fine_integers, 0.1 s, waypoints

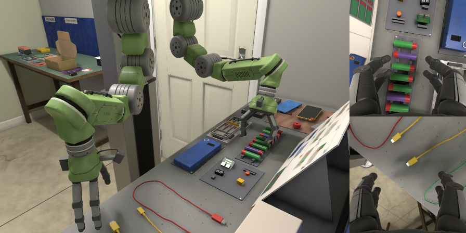R 220 -570 82, 3 2 -100, 58 -82 0, 126, tips 18 -74 147, 18 74 147, -18 74 147, -18 -74 147. L 486 -47 63, -5 -37 -93, -100 7 3, 74, tips 18 45 147, 18 -44 147, -18 -44 147, -18 45 147. Base. Camera 638 -876 537, -46 77 -44, 87 50 -3
22044,-56996,8242,-29870,-9486,-546,12610,1842,-7385,14667,1842,7365,14673,-1842,7365,14673,-1842,-7366,14673,48624,-4734,6313,19329,-20564,3433,7369,1849,4523,14720,1842,-4446,14693,-1842,-4439,14670,-1842,4493,14662,0,0,0

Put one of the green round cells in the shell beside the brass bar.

22010,-56972,8304,-29879,-9489,-557,12610,1842,-7381,14669,1842,7362,14675,-1842,7362,14675,-1842,-7362,14675,49538,-5539,6410,17925,-21464,3668,7368,1848,4469,14706,1842,-4427,14677,-1842,-4403,14657,-1842,4488,14647,38,-13,1
